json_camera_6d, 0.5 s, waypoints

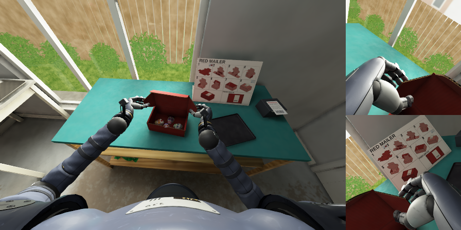R 116 -33 614, -51 -33 79, 82 -45 34, 30, tips 15 25 124, 21 69 125, 4 69 126, -12 70 121, -28 71 110. L -154 -72 642, 69 -21 69, 64 62 -46, 30, tips 15 -24 124, 21 -70 126, 4 -70 125, -13 -70 122, -27 -72 109. Base. Head 0 53. Camera 1449, 0 -61 -80
{"right": {"position": [0.116, -0.033, 0.614], "rotation": [-0.248, -0.826, -0.507, 0.824, -0.455, 0.338], "gripper": 0.030, "thumb": [0.015, 0.025, 0.124], "index": [0.021, 0.069, 0.125], "middle": [0.004, 0.069, 0.126], "ring": [-0.012, 0.070, 0.121], "little": [-0.028, 0.071, 0.110]}, "left": {"position": [-0.154, -0.072, 0.642], "rotation": [0.332, -0.759, -0.560, 0.642, 0.616, -0.455], "gripper": 0.030, "thumb": [0.015, -0.024, 0.124], "index": [0.021, -0.070, 0.126], "middle": [0.004, -0.070, 0.125], "ring": [-0.013, -0.070, 0.122], "little": [-0.027, -0.072, 0.109]}, "base": [0.000, 0.000, 0.000], "head": [0.000, 0.921]}

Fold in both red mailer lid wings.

{"right": {"position": [0.118, -0.045, 0.619], "rotation": [-0.264, -0.815, -0.515, 0.795, -0.486, 0.363], "gripper": 0.031, "thumb": [0.015, 0.024, 0.124], "index": [0.021, 0.070, 0.125], "middle": [0.004, 0.070, 0.125], "ring": [-0.012, 0.070, 0.121], "little": [-0.028, 0.072, 0.110]}, "left": {"position": [-0.151, -0.083, 0.649], "rotation": [0.352, -0.737, -0.577, 0.580, 0.656, -0.484], "gripper": 0.032, "thumb": [0.015, -0.023, 0.124], "index": [0.021, -0.070, 0.126], "middle": [0.004, -0.071, 0.125], "ring": [-0.013, -0.071, 0.122], "little": [-0.027, -0.072, 0.109]}, "base": [0.000, 0.000, 0.000], "head": [0.000, 0.921]}
